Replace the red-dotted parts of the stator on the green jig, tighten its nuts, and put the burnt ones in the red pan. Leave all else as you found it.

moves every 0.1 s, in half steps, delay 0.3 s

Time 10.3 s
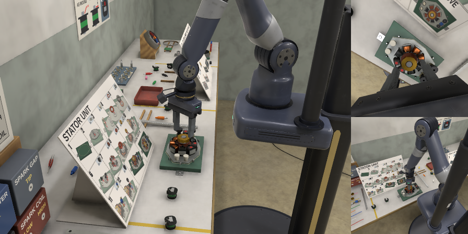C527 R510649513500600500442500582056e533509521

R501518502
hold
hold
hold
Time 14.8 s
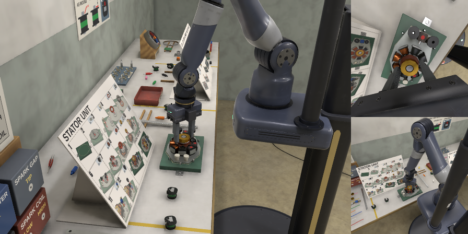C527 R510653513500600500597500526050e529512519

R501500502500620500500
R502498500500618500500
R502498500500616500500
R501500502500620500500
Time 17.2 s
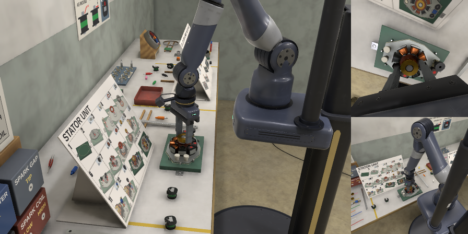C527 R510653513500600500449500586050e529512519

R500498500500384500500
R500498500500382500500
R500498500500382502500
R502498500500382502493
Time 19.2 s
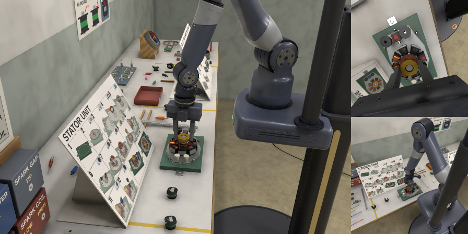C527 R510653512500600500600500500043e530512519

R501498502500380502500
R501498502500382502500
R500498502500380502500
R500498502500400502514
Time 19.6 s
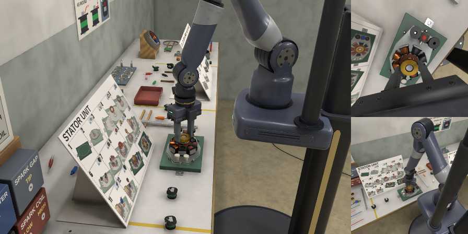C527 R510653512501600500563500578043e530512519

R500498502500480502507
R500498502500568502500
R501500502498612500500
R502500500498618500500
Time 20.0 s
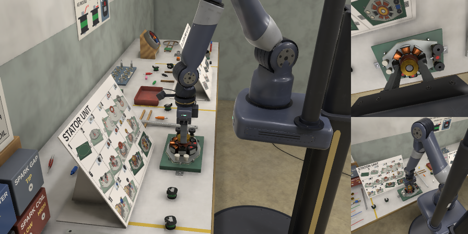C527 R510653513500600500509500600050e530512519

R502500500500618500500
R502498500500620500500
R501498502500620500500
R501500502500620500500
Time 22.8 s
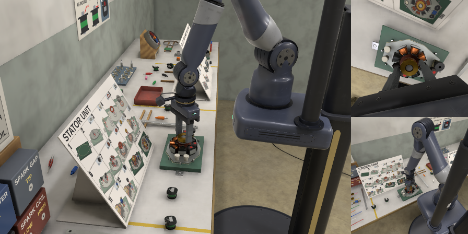C527 R510653513500600499448500585050e530511520

R500498500500384500500
R500498500500382500500
R502498500500382500500
R502498500500382500494
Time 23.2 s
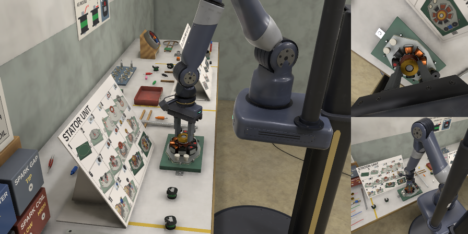C527 R510653513500600500409500542042e530512519

R502498500500382500500
R502498500500380500500
R502498500500380500500
R502498500500380500500
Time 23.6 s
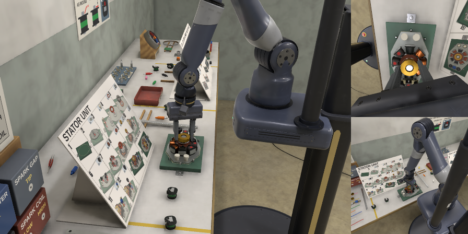C527 R510653513500600500410500456042e530512519

R502498500500380500500
R502498500500380500500
R502498500500384500500
R502498500500384500500
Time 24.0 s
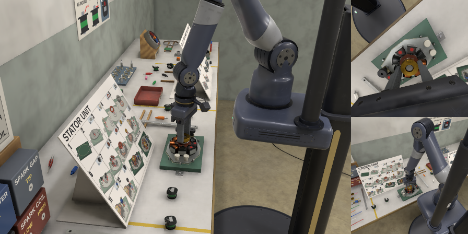C527 R510653513500600500479500402042e530511519

R501498502500382500500
R501498502500380500500
R501498502502382500500
R501498502502382500500
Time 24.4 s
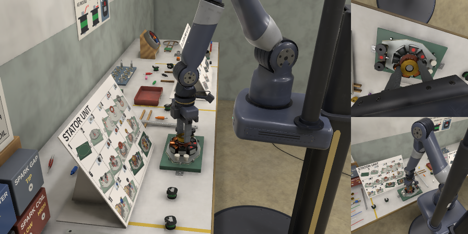C527 R510653512500600500571500430042e530511519

R501498502500382500500
R501498502500382500500
R501498502500384500500
R501498502500382500500
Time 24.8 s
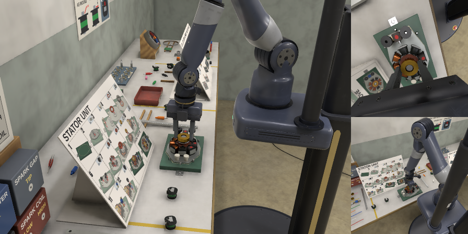C527 R510652512500600500600500501042e530511519

R501498502500384502500
R501498502500380502500
R501498502500380500500
R501498502500398500514
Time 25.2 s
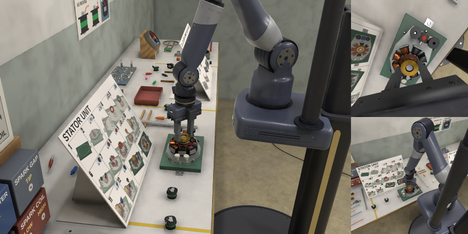C527 R510652513500600500554500584042e530511519

R501498502500480500508
R501500502500570500500
R500500500500610500500
R500498500500618500500
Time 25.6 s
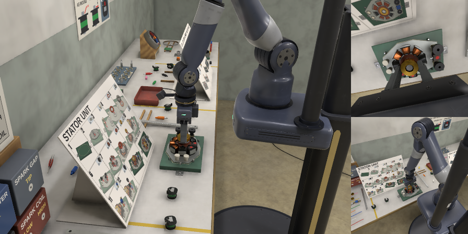C527 R510652513500600500510500600050e530511519

R502498500500620500500
R501500502500618500500
R501500502500620500500
R502498500500618500500
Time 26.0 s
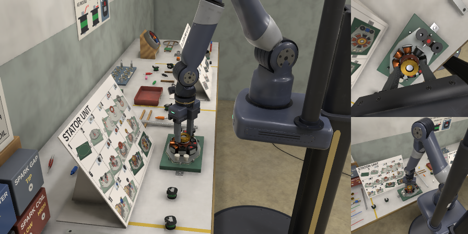C527 R510652513500600500588500548050e530511519

R502498500500618500500
R502500500500616500500
R500500502500616500500
R500498502500618500500
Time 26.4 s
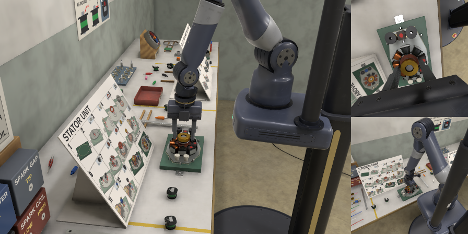C527 R510652513500600501596500472050e530511519

R501498502498620501500
R502500500500616502500
R502500500500618500500
R502498500498616500500
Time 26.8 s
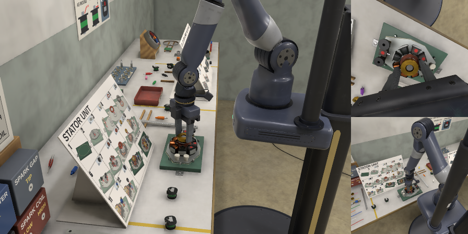C527 R510652513500600500538500408050e530511519

R501498502498620500500
R501500502500618500500
R500500500500620500500
R500498500500618500500
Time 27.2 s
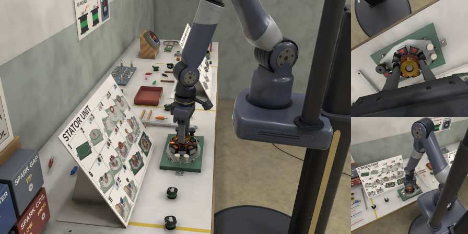C527 R510652513500600500442500418050e530511519

R501498502500616500500
R501500502500618500500
R502500500500618502500
R502498500500616502500
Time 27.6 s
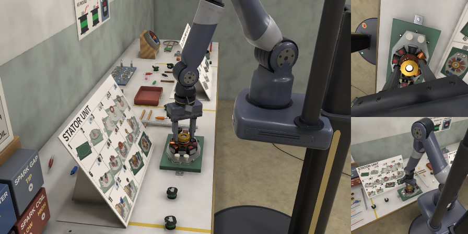C527 R510652513500600501402500482050e530511519

R501498502498618500500
R501500502498610500500
R502500500500570500500
R502498500500524500500
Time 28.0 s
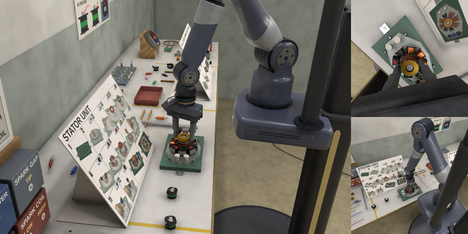C527 R510652513500600500432500573050e530511519

hold
hold
R500500502500450500487
R500500502502400500500
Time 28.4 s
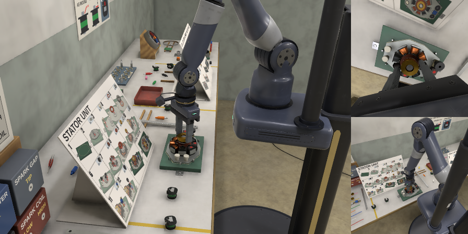C527 R510652513500600500448500586050e530511519

R502500500502382500500
R502500500500384500500
R501500502500380500500
R501500502500380500493
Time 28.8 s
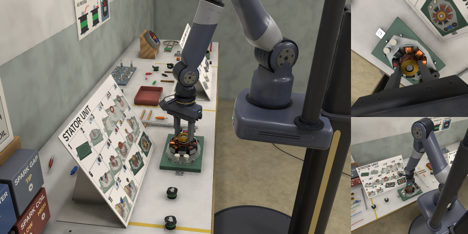C527 R510652513500600501405500532043e530511519

R501500502500382500504
R501500502500382500500
R501500502500380500500
R501500502500380500500
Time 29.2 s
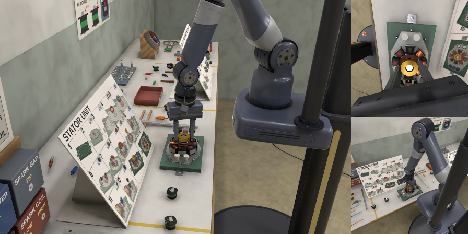C527 R510652513500600500410500456043e530511519

R502500500500382500500
R502500500500384500500
R502500500500382500500
R501500502500382500500
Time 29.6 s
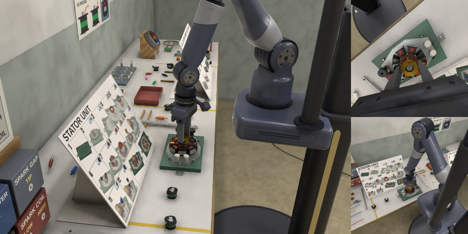C527 R510652513500600500490500401043e530511519

R501500502500382500500
R502500500500382500500
R502500500500380500500
R502500500500380500500
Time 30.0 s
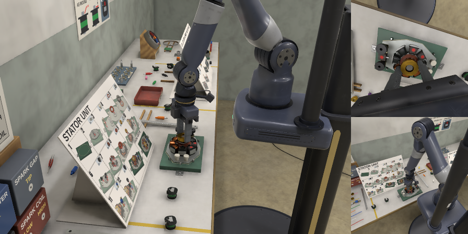C527 R510652513500600500570500429043e530511519

R502500500500384500500
R502500500500382500500
R502500500500382500500
R502500500500380502500
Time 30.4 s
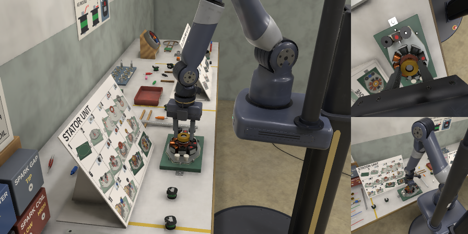C527 R510652513500600500600500500043e530511519

R502500500500380502500
R502500500500382500500
R502500500500382500500
R502500500500396500515
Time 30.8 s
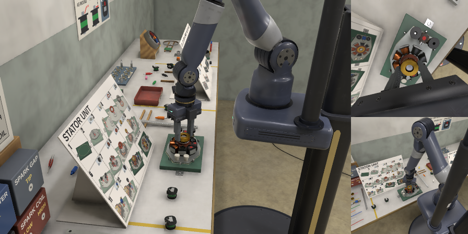C527 R510652513500600500554500584043e530511519

R502500500500478500507
R502500500500570500500
R500498502500612500500
R500498502500618502500
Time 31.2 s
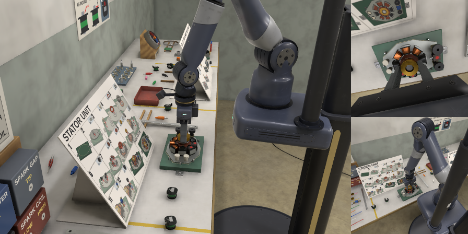C527 R510652512500600500518500598050e530511519

R501498502500616502500
R502500500500618500500
R502500500498616500500
R501500502498616500500
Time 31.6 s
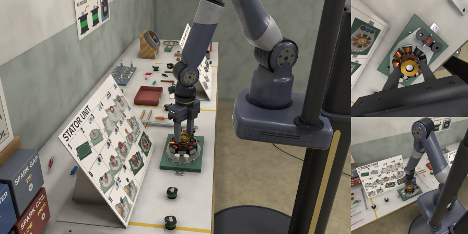C527 R510652513500600500588500548050e530511519

R501498502500620500500
R500498500500618500500
R500498500500620500500
R501500502500616500500
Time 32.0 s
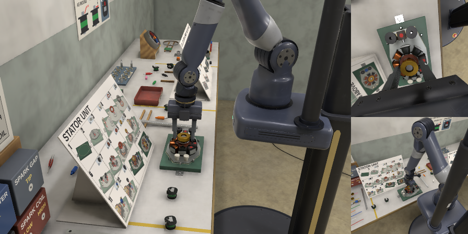C527 R510652513500600500592501462050e530511519

R501500502498618500500
R502500500498616500500
R502498500500618500500
R502498500500616500500
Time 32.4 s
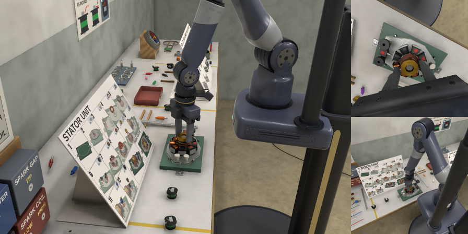C527 R510652513500600500539500408050e530511519

R501498502500620500500
R501500502500618500500
R500500502498616500500
R500500500498616500500
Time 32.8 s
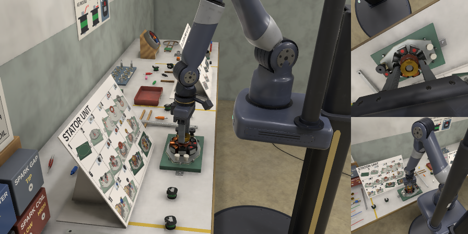C527 R510652513500600501452500413050e530511519

R502498500500618500500
R502498500500620500500
R501498502500620500500
R501500502500618500500
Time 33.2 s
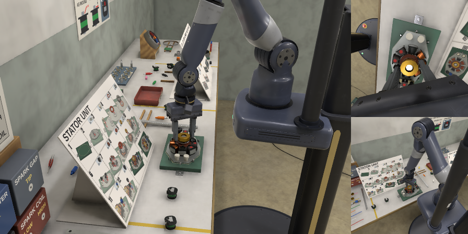C527 R510652512500600500400500493050e530511519

R500500500500616500500
R502500500500608500500
R501498502500570500500
R501498502500526500500
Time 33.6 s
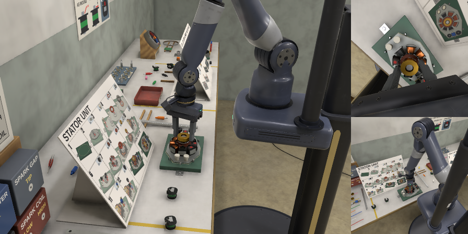C527 R510652513500600500424500565050e530511519

hold
hold
R502500500500452500487
R502500500500404502500
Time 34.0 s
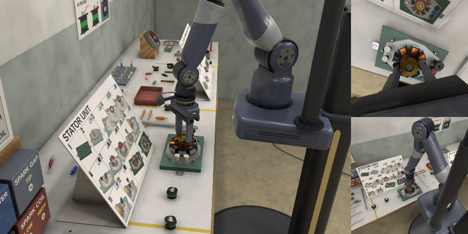C527 R510652513500600500448500586050e530511520

R500498500500390502500
R501498502500386500500
R501498502500388500500
R501498502500388500494
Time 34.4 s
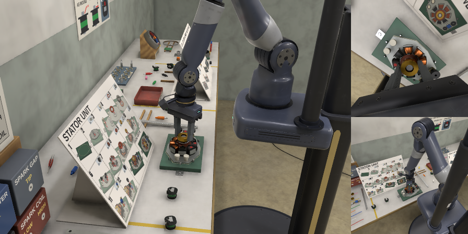C527 R510652512500600500410500545043e530511519

R501498502500388500500
R501498502500388502500
R501498502500386502500
R501498502500388500500
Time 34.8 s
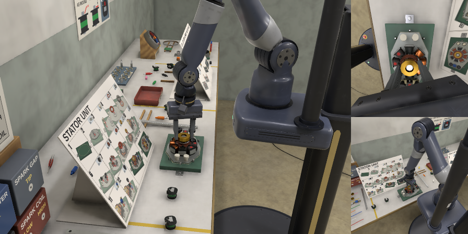C527 R510652512500600500412500452042e530511519

R500498502500386500500
R500498500500388502500
R500498500500388502500
R500498500500388500500
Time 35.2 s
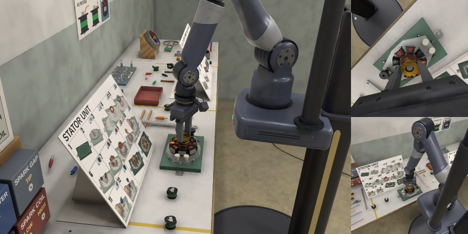C527 R510652513500600500478500402042e530511520

R500498502500388500500
R500498500500386502500
R500498500500388502500
R500498500500388500500
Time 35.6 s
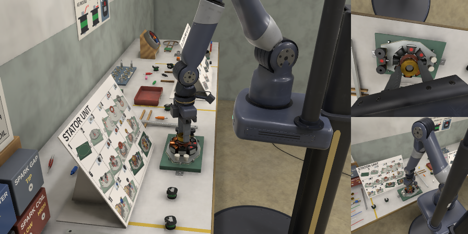C527 R510652513500600500559500419042e530511519

R502498500500388500500
R501498502500394502500
R501498502500434502500
hold
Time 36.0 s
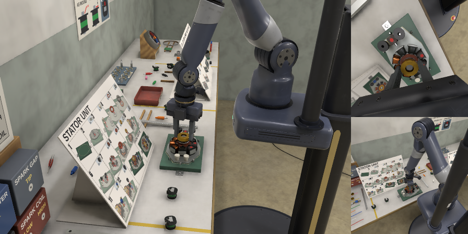C527 R510652512500600500598500481042e530511519

R502500500500496500500
hold
hold
hold
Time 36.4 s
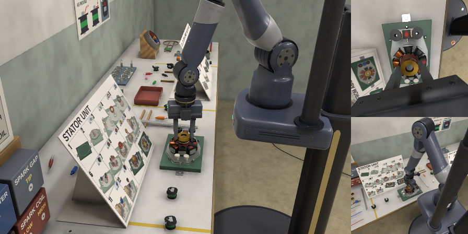C527 R510652513500600500599500510042e530511519

R501496502
R501494502
R502492500
R502492500
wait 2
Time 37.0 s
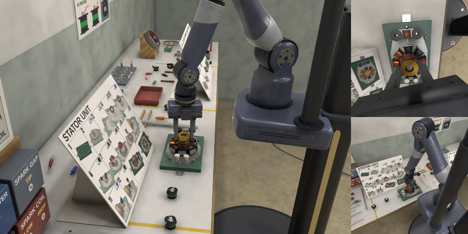C527 R510651513500600500599500510042e531510520

hold
R502490500
R500482498
R503476480
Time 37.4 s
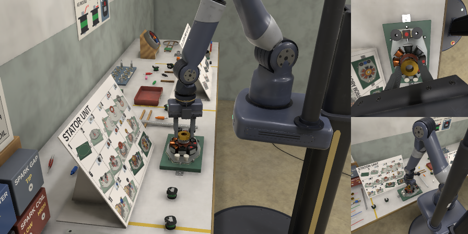C527 R510650512500600500599500510042e532510520

R506472458
R510476435
R510484418
R513492400
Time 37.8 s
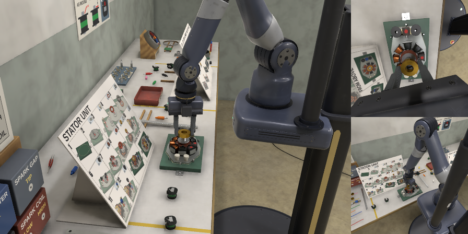C527 R511645506499600500599500510042e537507518

R516496388
R516498380
R516502378
R515512384
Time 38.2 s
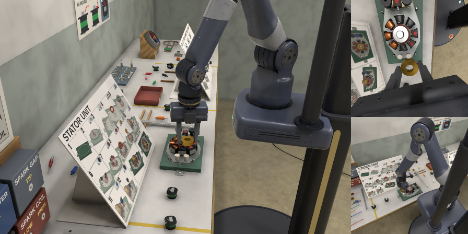C527 R513644487499600501599500510042e541508507

R513522398
R511536416
R508550434
R503562462
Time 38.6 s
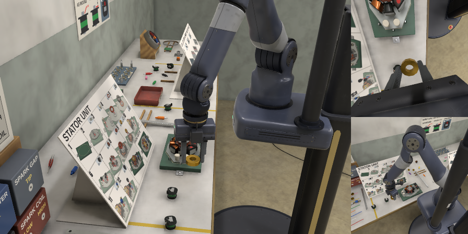C527 R516648459499600501599501510042e544514492

R502570482
R501562494
R500544500
R500528502
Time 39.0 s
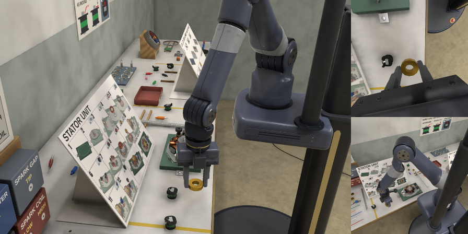C527 R517662452500600500599500510042e540525481

R500518502
hold
hold
hold
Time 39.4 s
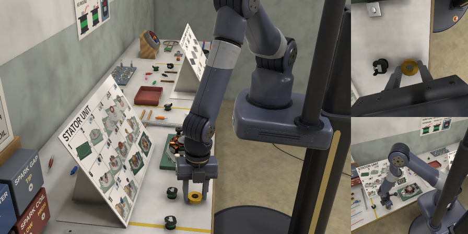C527 R517668452500600500599500510042e538531478

R501500502500500500514
R501500502500500500509
hold
hold
hold
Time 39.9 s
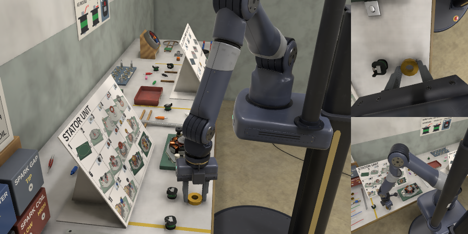C527 R517668452499600500599501510050e537531478

hold
R502484500500500498500
R502466500
R500448502
R500436506
R499428520
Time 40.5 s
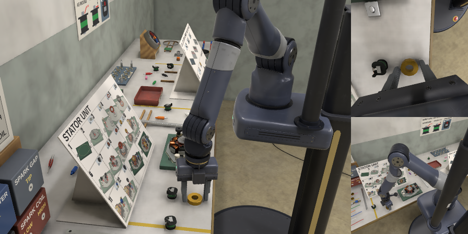C527 R517665452500600500599500510051e538528479

R496430540
R492444564
R491458584
R490474605
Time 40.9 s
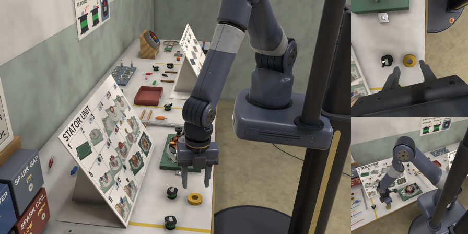C527 R516652454500600500599500510051e543517488

R486486620
R486494630500502500500
R485500626
R488504614
